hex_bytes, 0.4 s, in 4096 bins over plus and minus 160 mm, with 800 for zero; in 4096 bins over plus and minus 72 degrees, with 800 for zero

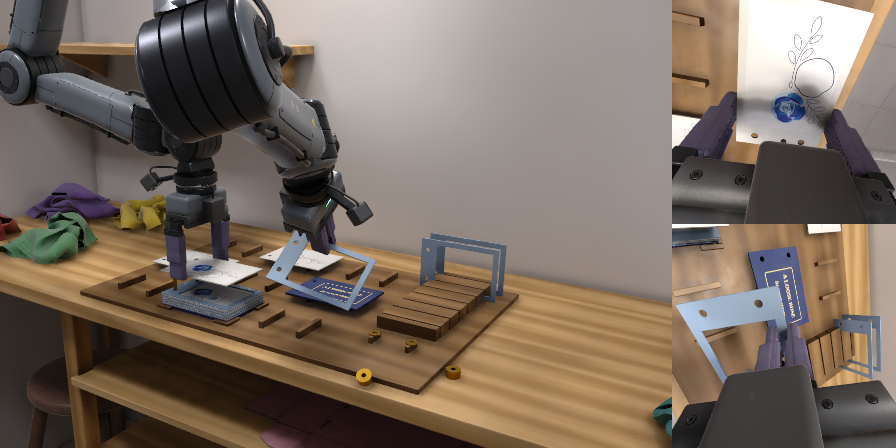R -19 310 1021, 12 79 61, 47 -58 66, 8. L -225 373 1102, 0 100 0, -53 0 -85, 91. Base. Camera 452, 0 27 96, 100 0 0

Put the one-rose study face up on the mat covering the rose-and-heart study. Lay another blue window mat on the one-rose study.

800800800800800800FFF7F67FE85D8008008001D6800800800
